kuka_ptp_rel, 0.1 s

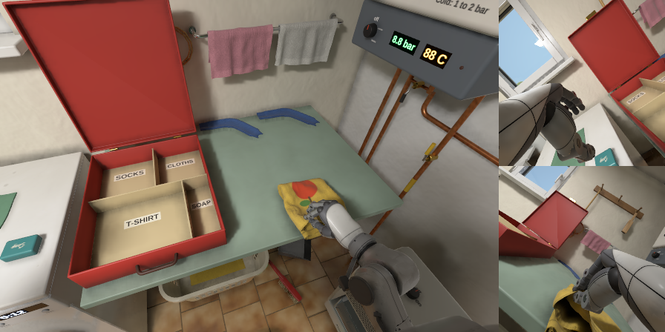R joints -29 13 -7 140 29 -32 -17, 440 -254 81, 64 20 -74, 71 22 67, 0, tips 17 39 134, 24 50 134, 8 51 135, -11 52 132. L joints 62 122 -106 136 -29 -32 129, 461 482 253, 42 6 -91, -90 -11 -42, 70, tips 12 -8 134, 25 -94 136, 7 -94 136, -11 -94 132. Torso joints 798. Base. Head -12 46. Camera 130 -14 648, 68 -14 -72, -20 -98 0

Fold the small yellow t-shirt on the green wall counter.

R: PTP_REL {A1 -0.61, A2 -0.26, A3 -0.94, A4 -0.77, A5 -1.82, A6 1.58, A7 0.77}
L: PTP_REL {A1 0.01, A2 0.08, A3 0.07, A4 0.02, A5 0.09, A6 0.09, A7 -0.06}
L: GRIP(69.2)
